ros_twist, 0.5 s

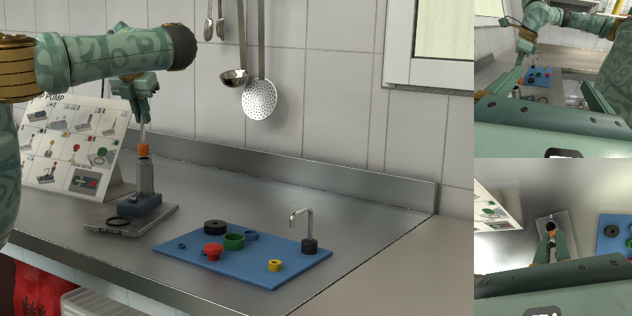R 534 -75 261, 37 6 -93, 19 -98 1, 11. L 399 149 351, -5 -100 -7, -99 6 -12, 110. Base. Camera -638 -1153 546, 80 54 -24, 56 -83 1

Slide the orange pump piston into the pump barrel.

right_twist: {linear: {x: 0.000, y: 0.014, z: -0.007}, angular: {x: 0.00, y: -0.02, z: 0.01}}
right_gripper: {position: 0.008}
left_twist: {linear: {x: 0.000, y: 0.000, z: 0.000}, angular: {x: 0.00, y: 0.00, z: 0.00}}
left_gripper: {position: 0.110}
cmd_vel: {linear: {x: 0.000, y: 0.000}, angular: {z: 0.000}}
